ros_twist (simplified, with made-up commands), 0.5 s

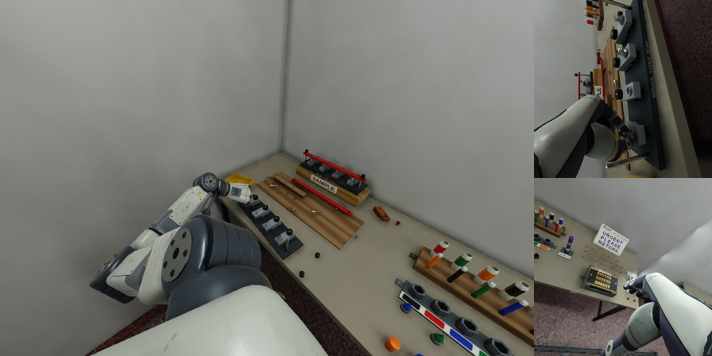R 337 -498 433, 0 0 -100, 100 0 0, 96, tips 15 -12 123, 21 106 124, 4 106 125, -13 107 122, -28 104 102. L 233 660 55, 39 52 -76, -79 61 1, 0, tips 15 -36 125, 16 -58 125, 6 -45 63, -10 -43 56, -22 -42 51. Base. Head 67 36. Camera 85 80 608, 32 74 -59, 92 -40 0

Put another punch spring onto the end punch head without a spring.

right_twist: {linear: {x: 0.000, y: 0.000, z: 0.000}, angular: {x: 0.00, y: 0.00, z: 0.00}}
right_gripper: {position: 0.096}
right_thumb: {thumb_x: 0.000, thumb_y: 0.000, thumb_z: 0.000}
right_index: {index_x: 0.000, index_y: 0.000, index_z: 0.000}
right_middle: {middle_x: 0.000, middle_y: 0.000, middle_z: 0.000}
right_ring: {ring_x: 0.000, ring_y: 0.000, ring_z: 0.000}
right_little: {little_x: 0.000, little_y: 0.000, little_z: 0.000}
left_twist: {linear: {x: 0.000, y: 0.000, z: 0.000}, angular: {x: 0.00, y: 0.00, z: 0.00}}
left_gripper: {position: 0.008}
left_thumb: {thumb_x: -0.005, thumb_y: 0.038, thumb_z: 0.008}
left_index: {index_x: -0.004, index_y: -0.035, index_z: 0.008}
left_middle: {middle_x: 0.000, middle_y: 0.000, middle_z: 0.000}
left_ring: {ring_x: 0.000, ring_y: 0.000, ring_z: 0.002}
left_little: {little_x: 0.000, little_y: 0.000, little_z: 0.000}
cmd_vel: {linear: {x: 0.000, y: 0.000}, angular: {z: 0.000}}
head: {pan: 0.00, tilt: 0.00}
